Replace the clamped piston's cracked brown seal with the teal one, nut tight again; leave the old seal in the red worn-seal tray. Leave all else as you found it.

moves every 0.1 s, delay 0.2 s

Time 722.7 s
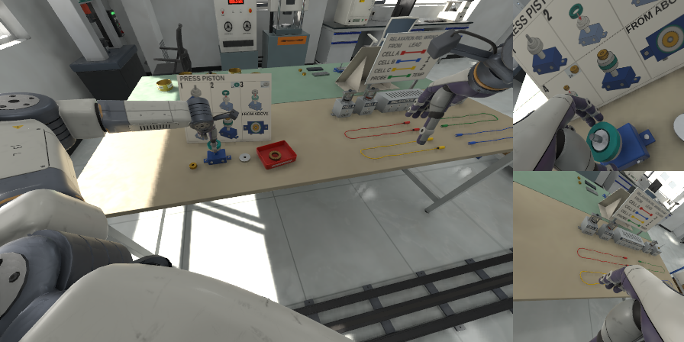C549 R595558340500600500538500593096t515488623i521606624m504606625r487607622l472604602e626552258 L455614390500600500524500403063t515492624i524414625m506414625r490460562l479460556e392546322 E522549

L515468501500498500500r500500502e510487507
L528476501500498500500e520487515
L541488502500497500500l500501501e531487522
L547501502500497500500
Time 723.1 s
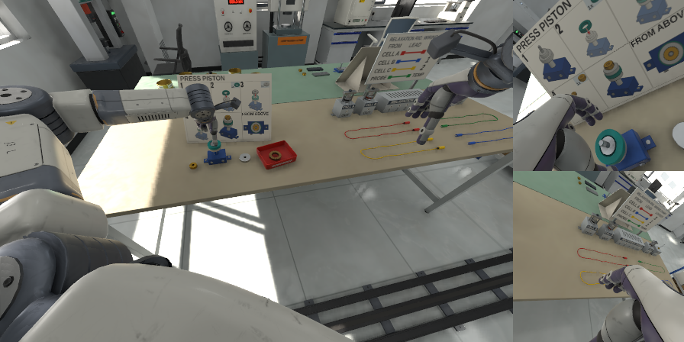C549 R595558340500600500538500593096t515488623i521606624m504606625r487607622l472604602e627552258 L459604390500600500526500404067t515494624i524412625m506412625r490460566l479460559e393544323 E522549

L547512503500497500500
L543521502500497500500
L534532501500497500500
L525539501500498500500
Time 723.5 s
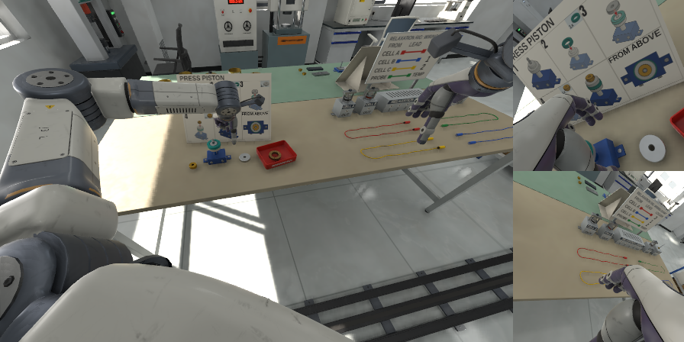C549 R595558340500600500538500593096t515488623i521606624m504606625r487607622l472604602e626552258 L477605391500600500530500405068t515494624i524412625m506412625r490460566l478461560e407540332 E522549

L514539501500498500500e519514509
L507533500500498500500e514511506
L502520499
hold
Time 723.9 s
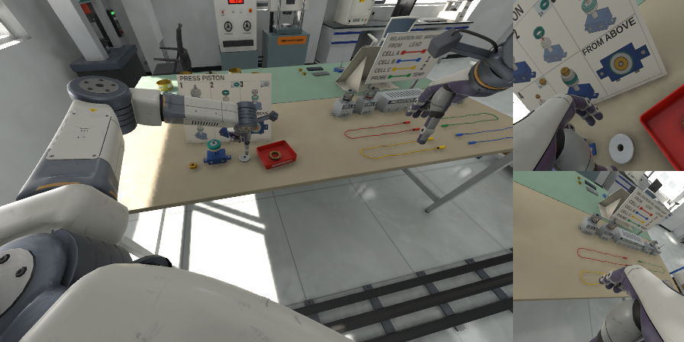C549 R595558340500600500538500593096t515488623i521606624m504606625r487607622l472604602e626552258 L486619391500600500533500406068t515494624i524412625m506412625r490460566l478461560e419546338 E522549

L499501500
L499500500
hold
L500508500t501497500i499502500m500501500
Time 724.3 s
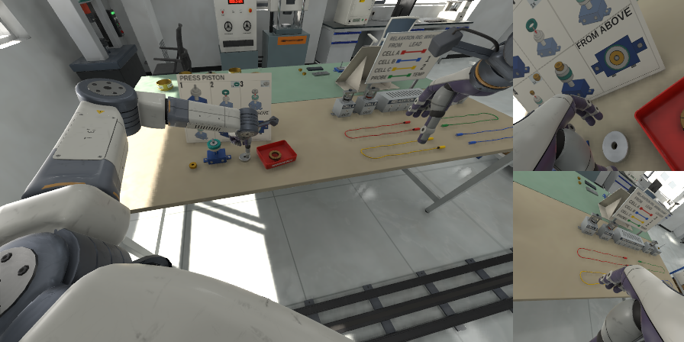C549 R595558340500600500538500593096t515488623i521606624m504606625r487607622l472604602e626552258 L486623391500600500534500406068t515494624i524412625m506412625r490460566l478461560e421547339 E522549

L499522500t501491500i499505500m500504500r500500498l501499499
L499529500t500496500i500502500m500502500r500501500l501500500
L500525501501500500500t500490500i500506500m500506500r500500498l500500499
L500515501t500502500i500501500m500501500r500500501l500500501
